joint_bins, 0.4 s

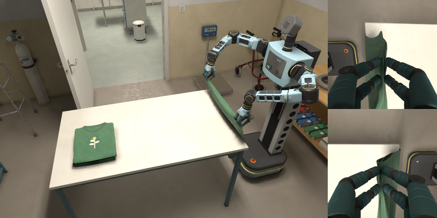R joints 95 66 -105 104 85 -74 -140, 486 -313 152, 11 0 -99, -99 1 -11, 1, tips 18 -11 129, 19 7 128, -19 8 129, -19 -9 129. L joints 107 58 -121 104 -89 68 44, 495 279 151, 11 0 -99, 99 -1 11, 2, tips 18 10 129, 19 -8 128, -19 -8 129, -19 9 129. Torso joints 736. Base. Camera 1246 1279 1215, -17 -76 -63, -97 24 -2

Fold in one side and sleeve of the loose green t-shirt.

112 100 128 83 137 137 110 0 128 128 128 128 128 128 128 128 128 128 128 128 105 100 132 82 140 121 109 0 128 128 128 128 128 128 128 128 128 128 128 128 128 128 128 128
